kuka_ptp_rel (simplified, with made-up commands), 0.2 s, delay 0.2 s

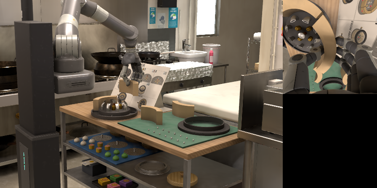R joints -64 55 -54 93 32 68 -30, 593 282 183, 3 0 -100, 99 10 3, 26, tips 0 -25 175, 30 21 177, 0 25 178, -30 21 177. Torso joints 887. Camera -743 -1750 632, 56 80 -21, 82 -57 1

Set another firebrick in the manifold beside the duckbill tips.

PTP_REL {A1 -0.03, A2 0.03, A3 0.05, A4 -0.01, A5 0.04, A6 -0.06, A7 0.07}
GRIP(11.1)
